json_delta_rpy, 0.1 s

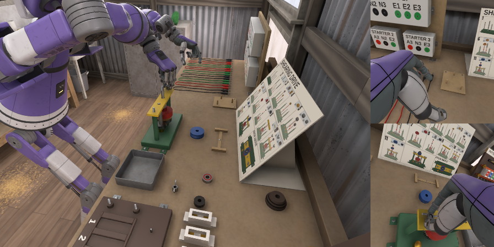R 477 71 166, 0 1 -100, 89 -46 -1, 4, tips 14 32 124, 16 58 125, 7 45 63, -10 43 56. L 531 330 177, 27 -51 -82, -88 -47 0, 43, tips 15 -7 124, 15 -86 125, 7 -44 74, -10 -40 66. Base. Camera 694 -679 529, -16 80 -58, 98 19 0

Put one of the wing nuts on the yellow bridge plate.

{"right": {"grip": 0.00, "thumb": {"thumb_x": -0.4, "thumb_y": -1.1, "thumb_z": -0.2}}}
